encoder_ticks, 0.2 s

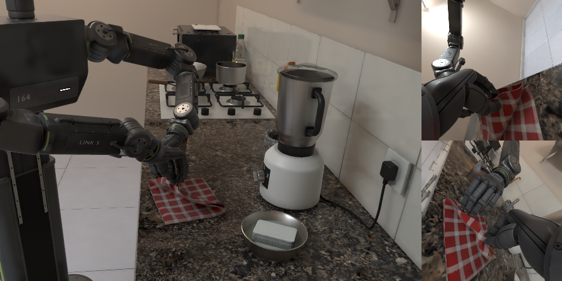R joints 82 17 -104 92 94 -26 -36, 470 122 88, 22 21 -95, -17 97 17, 0, tips 12 34 105, 18 44 106, 4 40 105, -11 38 102, -23 40 91. L joints 42 74 -75 119 132 -24 -109, 394 156 60, 40 -38 -83, 13 92 -36, 18, tips 13 -24 104, 18 -55 105, 4 -55 105, -10 -55 102, -24 -57 92. Torso joints 825. Camera 1042 -517 569, -54 74 -40, 80 60 5
2980,2245,868,3099,3115,1752,1644,0,12,34,105,18,44,106,4,40,105,-11,38,102,-23,40,91,2520,2887,1193,3406,3553,1777,811,18,13,-24,104,18,-55,105,4,-55,105,-10,-55,102,-24,-57,92,825

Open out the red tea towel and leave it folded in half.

2981,2245,868,3099,3115,1752,1645,0,17,71,83,16,21,94,4,30,99,-11,38,102,-23,41,91,2514,2859,1190,3380,3545,1780,806,19,13,-23,104,18,-55,105,4,-55,105,-10,-55,102,-23,-58,92,825
